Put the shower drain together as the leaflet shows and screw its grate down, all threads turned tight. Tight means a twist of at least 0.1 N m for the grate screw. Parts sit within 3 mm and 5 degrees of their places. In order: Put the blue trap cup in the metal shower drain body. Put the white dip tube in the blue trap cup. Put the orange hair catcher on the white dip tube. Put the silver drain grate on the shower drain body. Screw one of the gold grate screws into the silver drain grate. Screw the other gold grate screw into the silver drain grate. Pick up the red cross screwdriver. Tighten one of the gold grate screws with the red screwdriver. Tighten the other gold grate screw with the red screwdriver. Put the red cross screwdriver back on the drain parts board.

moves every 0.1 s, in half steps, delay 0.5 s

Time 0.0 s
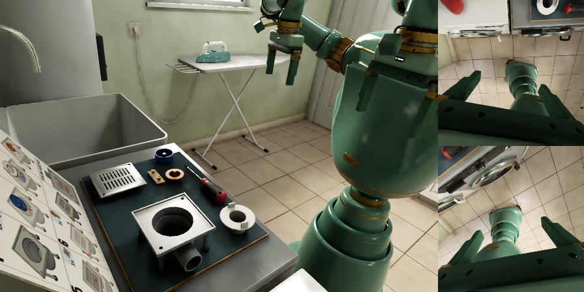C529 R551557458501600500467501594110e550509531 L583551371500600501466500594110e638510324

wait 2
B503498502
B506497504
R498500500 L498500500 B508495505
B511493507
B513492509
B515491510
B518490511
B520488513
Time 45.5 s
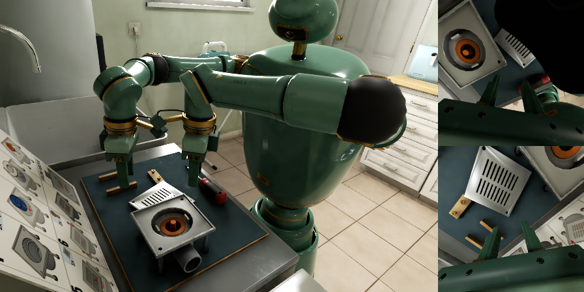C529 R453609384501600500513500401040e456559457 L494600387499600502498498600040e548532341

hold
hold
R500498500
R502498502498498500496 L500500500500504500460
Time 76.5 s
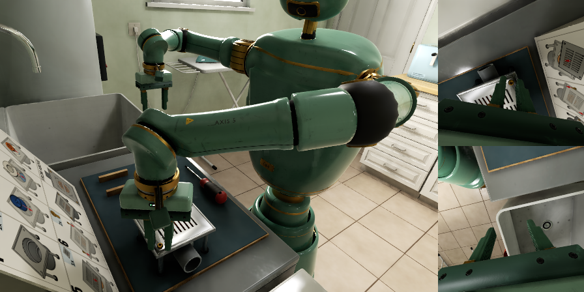C529 R452597475500600500418500443060e468548546 L481607340500600500402500479019e551534339

hold
hold
L502500500500508500500
L502500500500548500500
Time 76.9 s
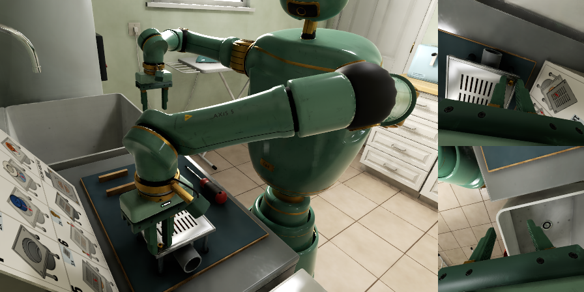C529 R452597475500600500418500443060e468548546 L481607340500600500426500432019e550530341

L502500500500590498500
L502500500500610498500
L502500500500616498500
L502500500500618498500
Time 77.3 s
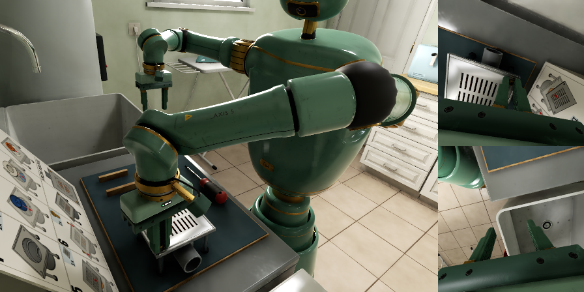C529 R452597475500600500418500443060e468548546 L481607340500600500426500433010e551530340

L502500500502618498500
L500500500502618498500e505524494
L500500500500616498500
L500500500500616498500
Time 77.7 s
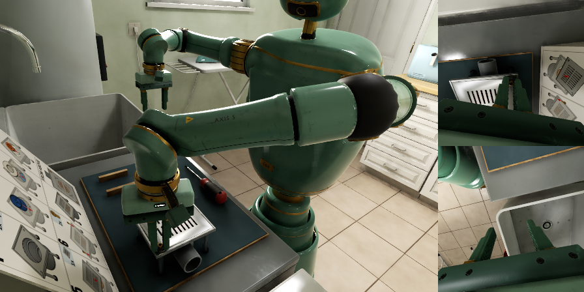C529 R452597475500600500418500443060e468548546 L481607340500600500400500493010e552536338

L502500500500616498500
L502500500500616500500
L502500500500616498500
L500500500500616498500e498518500
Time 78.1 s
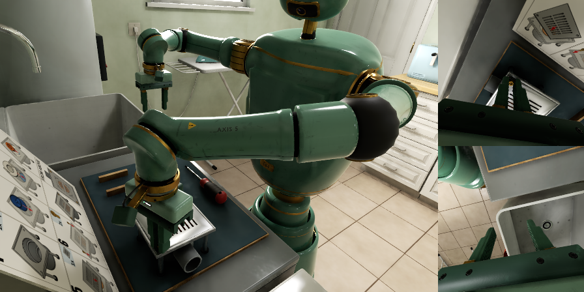C529 R452597475500600500418500443060e468548546 L481607340500600500431500573010e553541336

L500500500500616498500
L500500500500618498500
L502500500502616498500
L502500500502616498500
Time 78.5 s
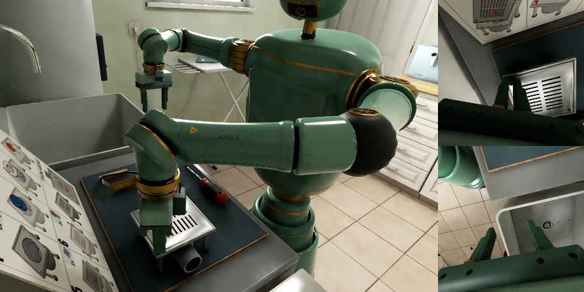C529 R452597475500600500418500443060e468548546 L481607340500600500512500599010e554547335

L502500500500618498500
L500500500500618498500
L500500500500616498500
L502500500500616498500
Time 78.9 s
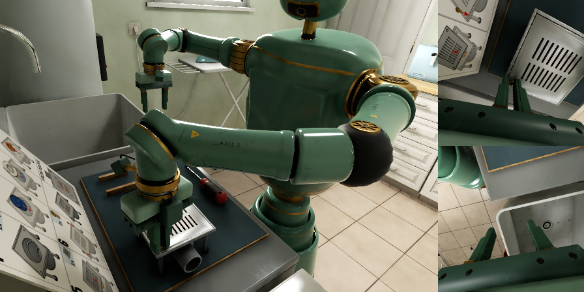C529 R452597475500600500418500443060e468548546 L481607340500600500584500554010e554552335

L502500500500616498500
L502500500502616498500
L502500500502616498500
L502500500500616498500e498514504
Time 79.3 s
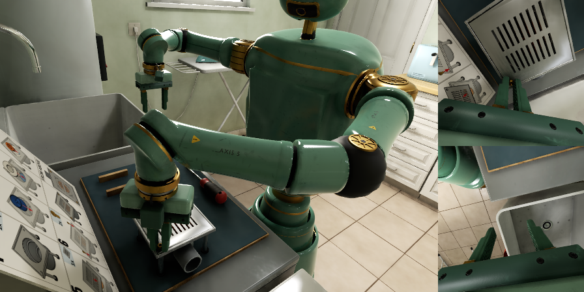C529 R452597475500600500418500443060e468548546 L481607340500600500595500470010e553557336

L502500500500608498500
L502500500500566498500
L502500500500524500500
hold
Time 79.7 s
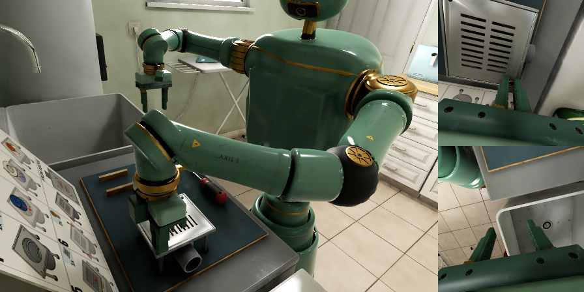C529 R452597475500600500418500443060e468548546 L481607340500600500538500408010e553562337

hold
L502500500500498500510
L502500500500500500509
L500498500500500500500
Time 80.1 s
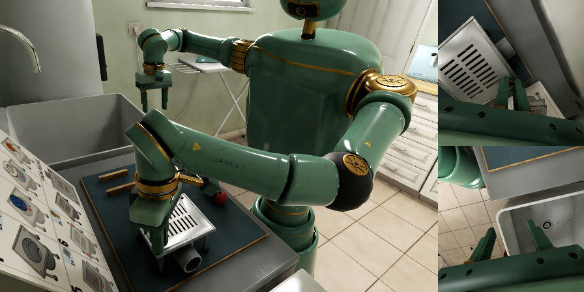C529 R452597475500600500418500443060e468548546 L481607340500600499477499403010e553564337

hold
L500498502500494500500
L502498502500462500500
L502498500500424502500
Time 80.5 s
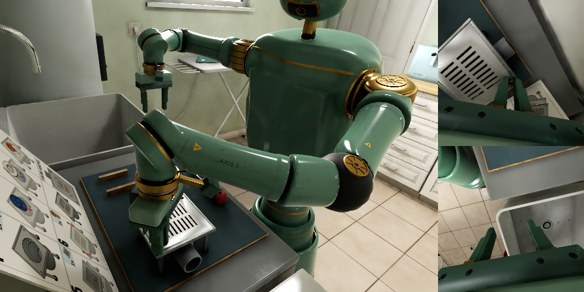C529 R452597475500600500418500443060e468548546 L481607340500600500477499403020e553564337

L500498500500402502500
L500496500500394502500
L502496500500390502500
L502498500498388502500
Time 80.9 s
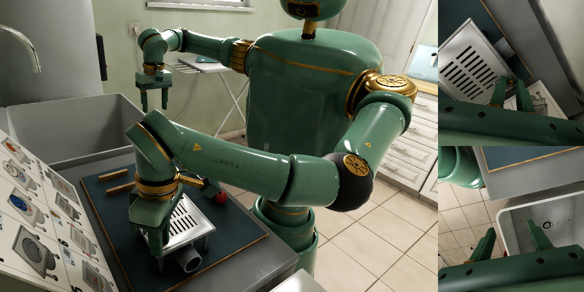C529 R452597475500600500418500443060e468548546 L481607340500600500482500402019e553563337

L502498500500390502500
L500498502500390502500
L500498500500390502500
L500498502500390502500
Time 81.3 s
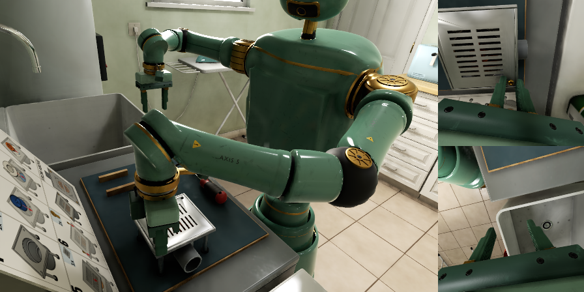C529 R452597475500600500418500443060e468548546 L481607340500600500552500415019e553559336

L502498500500390502500
L502498500500390500500
L500498500500388500500e496470502
L500500502500390502500
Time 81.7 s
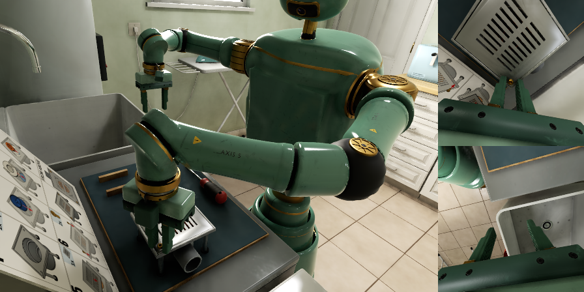C529 R452597475500600500418500443060e468548546 L481607340500600500598500482019e554555335

L500498502500390502500
L502498500500390502500
L502498500500390502500
L502498500500390500500
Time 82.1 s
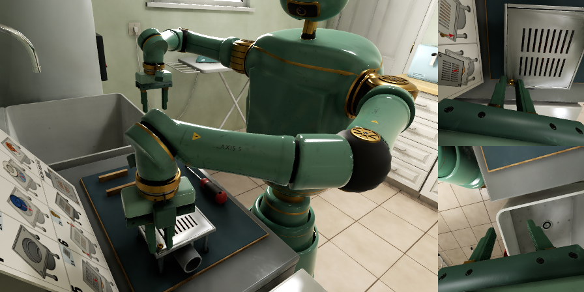C529 R452597475500600500418500443060e468548546 L481607340500600500580500560019e554550335

L500498502500390500500
L500498502500390502500e495470506
L500498500498390502500
L502498500498390502500
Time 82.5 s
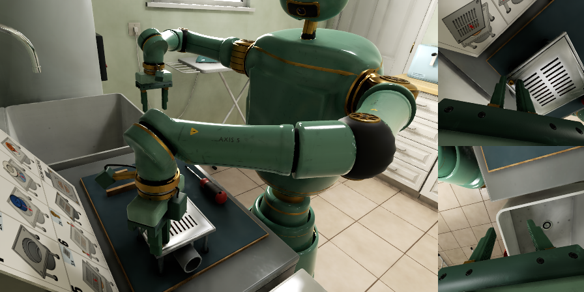C529 R452597475500600500418500443060e468548546 L481607340500600500509500600019e554545335

L502498502500390502500
L500498502500390502500
L500500500500390502500
L502500500500390502500
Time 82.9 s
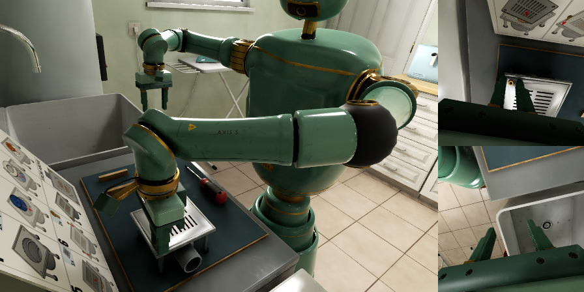C529 R452597475500600500418500443060e468548546 L481607340500600500433500574019e553539337

L502500500500396502500e493472513
L500500500500410502500
L500500500500446500500
L500500502500482500481
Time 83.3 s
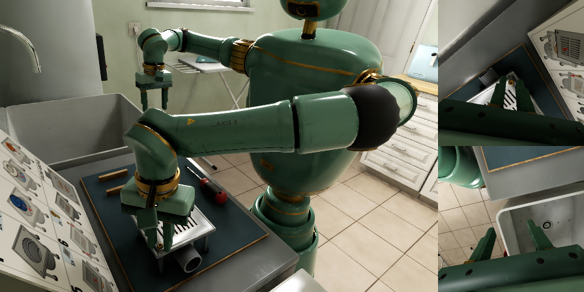C529 R452597475500600500418500443060e468548546 L481607340500600499400500500019e552535338

hold
hold
hold
L502498500500508500500
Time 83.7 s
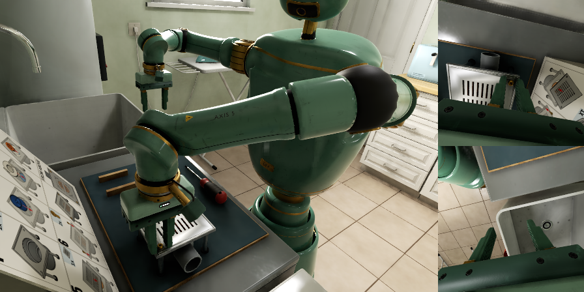C529 R452597475500600500418500443060e468548546 L481607340500600500424500435019e550530341

L502500500500548500500
L502500500500590498500
L502500500500612498500
L502500500500616498500
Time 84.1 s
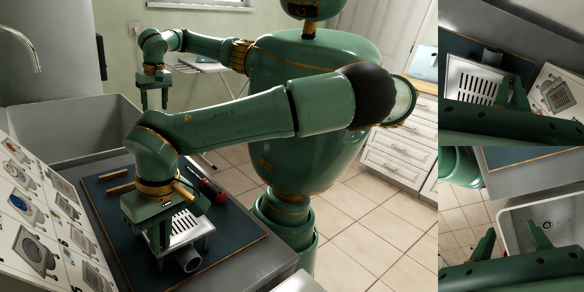C529 R452597475500600500418500443060e468548546 L481607340500600500426500432010e550530341

L500500500502618498500
L500500500502618498500e503522494
L500500500500616500500
L500500500500616500500
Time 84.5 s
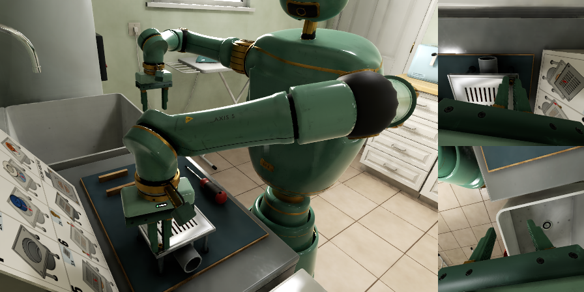C529 R452597475500600500418500443060e468548546 L481607340500600499402500482010e552534338

L500500500500616498500
L500500500500616498500
L500500500500616498500
L500500500500616498500
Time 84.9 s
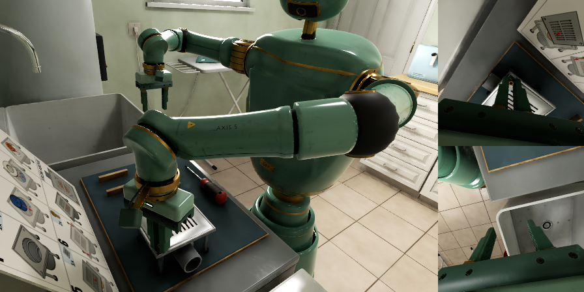C529 R452597475500600500418500443060e468548546 L481607340500600500424500564010e553540336

L500500500500616498500
L500500500502618498500
L500500500502616498500e500518500
L500500500500616500500
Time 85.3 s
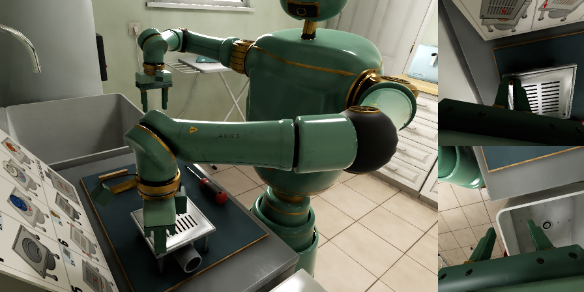C529 R452597475500600500418500443060e468548546 L481607340500600500501500600010e553546335

L500500500500618500500
L500500500500616498500
L500500500500616498500
L502500500500618498500
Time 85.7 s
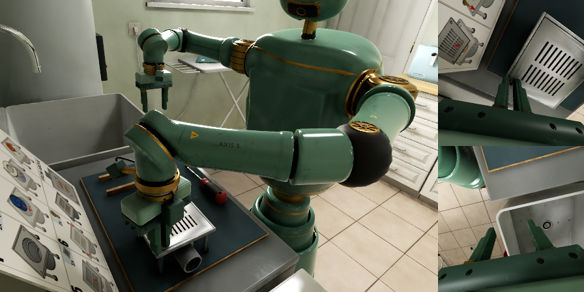C529 R452597475500600500418500443060e468548546 L481607340500600500577500563010e553551335

L502500500500616498500
L502500500500616498500
L502500500502618498500
L502500500502616498500
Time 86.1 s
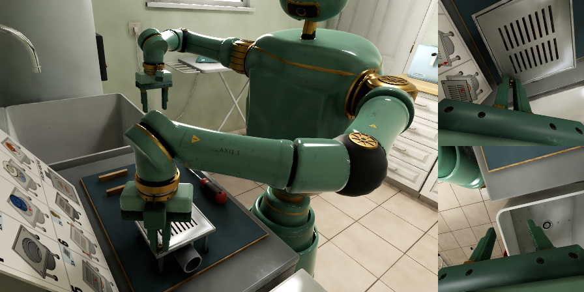C529 R452597475500600500418500443060e468548546 L481607340500600500598500481010e553556335

L502500500500616498500
L502500500500608498500
L502500500500566498500
L502500500500522500500
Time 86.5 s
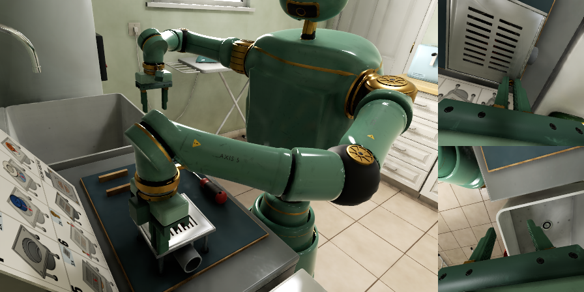C529 R452597475500600500418500443060e468548546 L481607340500600500548500412010e553561336

hold
L502500500500500500500
hold
L502500500500500500510
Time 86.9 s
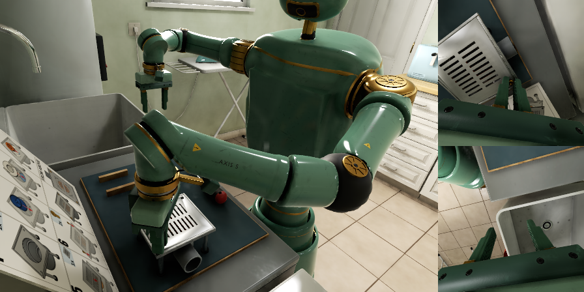C529 R452597475500600500418500443060e468548546 L481607340500600500478500402010e553564337

L502500500500500500509
hold
hold
L502500500500492500500
L502498500500460500500
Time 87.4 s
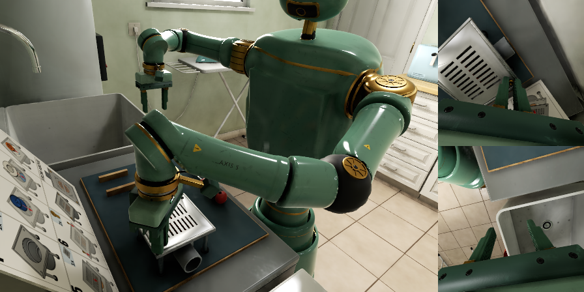C529 R452597475500600500418500443060e468548546 L481607340499600500476500403010e553565337

L500496500498426500500
L500496500498404500500
L500496502500394502500e503472494
L502496500500390502500
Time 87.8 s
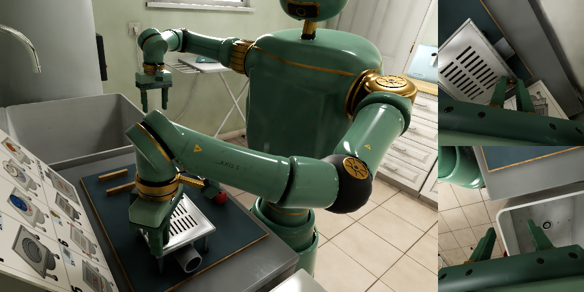C529 R452597475500600500418500443060e468548546 L481607340500600500479500402019e553565337

L502496500500388502500
L500500500500388502500
L500500500498390502500
L502498500498390502500
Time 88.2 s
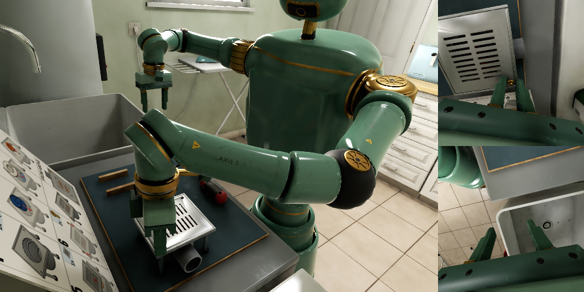C529 R452597475500600500418500443060e468548546 L481607340500600500543500410019e553560336

L502498502500390502500
L500498502500388502500
L500498500500388502500
L500498500500390502500
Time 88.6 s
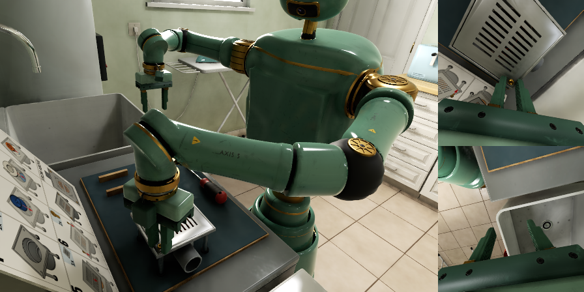C529 R452597475500600500418500443060e468548546 L481607340500600500596500472019e554556335

L502498500500390502500e498472500
L502498502500390500500
L500498502500390502500
L500498500500390502500
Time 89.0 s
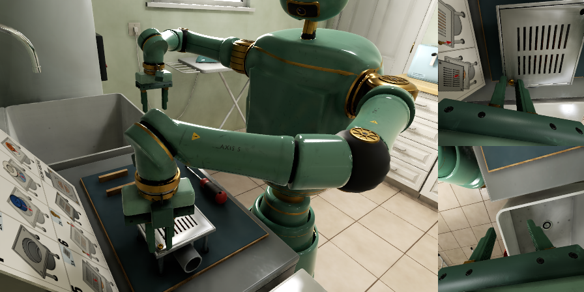C529 R452597475500600500418500443060e468548546 L481607340500600500585501552019e554551335

L502498500500390502500
L502498502500390502500
L502498502500390502500e496474504
L500498500500390502500
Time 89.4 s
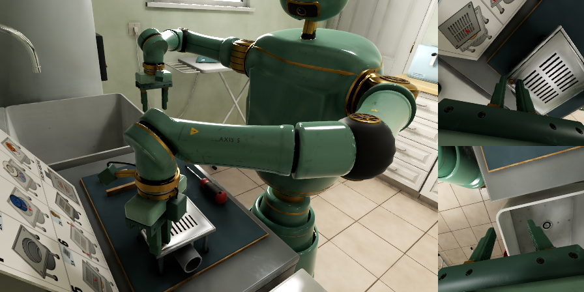C529 R452597475500600500418500443060e468548546 L481607340500600500519500598019e553546335

L500498500500390502500
L500498500500390502500
L502498502500390500500e493470513
L502500502500390502500
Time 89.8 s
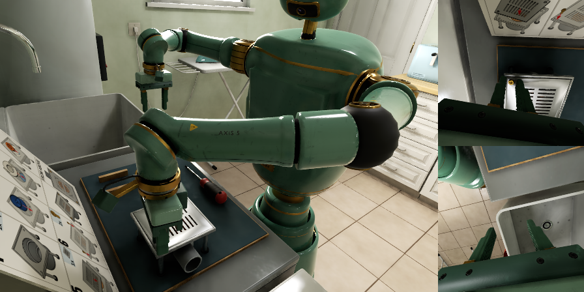C529 R452597475500600500418500443060e468548546 L481607340500600500440500580019e553541336

L500500500500390502500
L500502500500398502500
L500502500500410500500
L502500500500446500500
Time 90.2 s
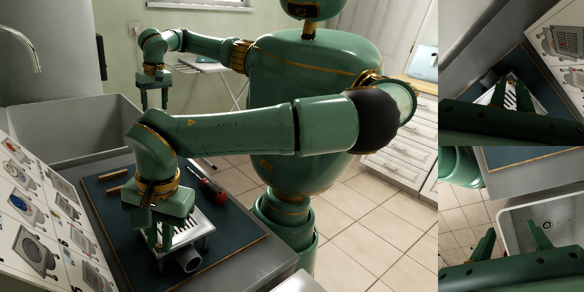C529 R452597475500600500418500443060e468548546 L481607340500600500401500510019e552535338

L500498500500482500481
hold
L502500502
hold
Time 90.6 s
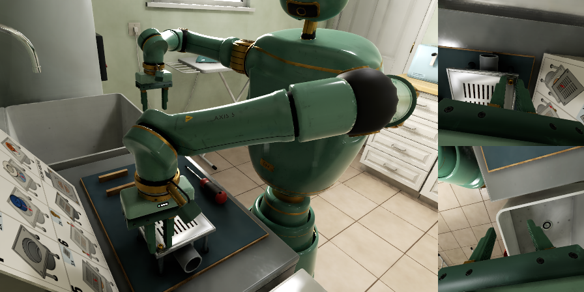C529 R452597475500600500418500443060e468548546 L481607340500600500421500439019e551531340

L502500500500508500500
L502500500500548500500
L502500500500590500500e507516489
L500500500500610500500
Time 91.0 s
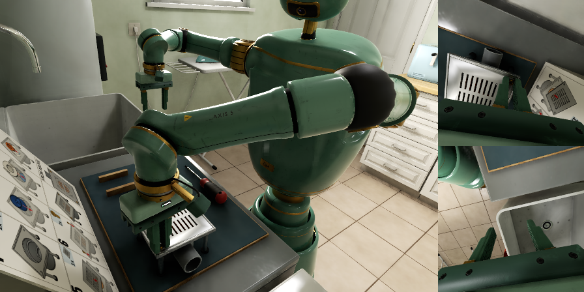C529 R452597475500600500418500443060e468548546 L481607340500600500426500432010e550531340

L500500500500616498500
L500500500500616498500
L500500500502618498500
L500500500502618498500e505524494
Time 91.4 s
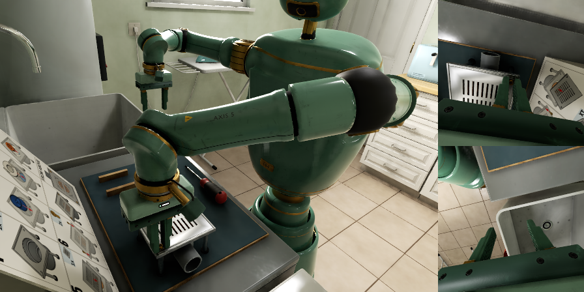C529 R452597475500600500418500443060e468548546 L481607340500600500408500461010e551533339

L500500500500616500500
L500500500500616500500
L500500500500616498500
L500500500500616498500
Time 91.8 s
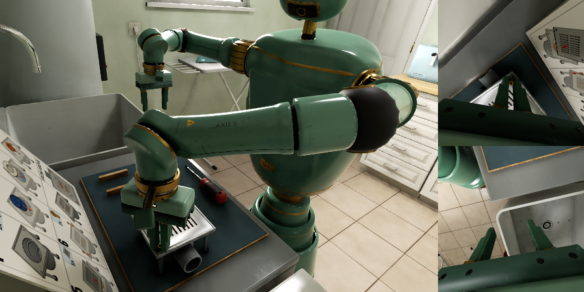C529 R452597475500600500418500443060e468548546 L481607340500600500411500546010e552539337

L500500500500616498500
L500500500500618498500
L500500500502618498500e498518500
L500500500502616498500
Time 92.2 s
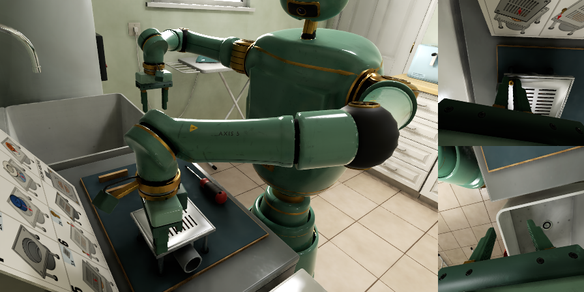C529 R452597475500600500418500443060e468548546 L481607340500600500479500598010e553544335

L500500500500616500500
L500500500500618500500
L500500500500616498500
L500500500500616498500
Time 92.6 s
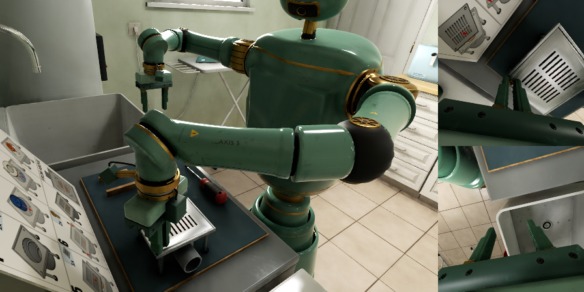C529 R452597475500600500418500443060e468548546 L481607340500600500562500578010e554549335

L502500500500616498500
L502500500500616498500
L502500500502616498500
L502500500502618498500
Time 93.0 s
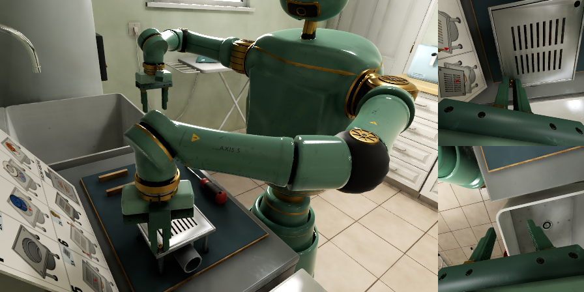C529 R452597475500600500418500443060e468548546 L481607340500600500600500503010e553554335

L502500500500618498500
L502500500500616498500
L502500500500606498500
L502500500500566500500
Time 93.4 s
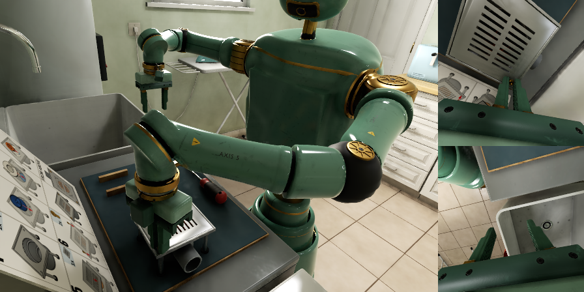C529 R452597475500600500418500443060e468548546 L481607340500600500566500425010e553559336

L502500500500524500500
hold
hold
L502500500500500500510
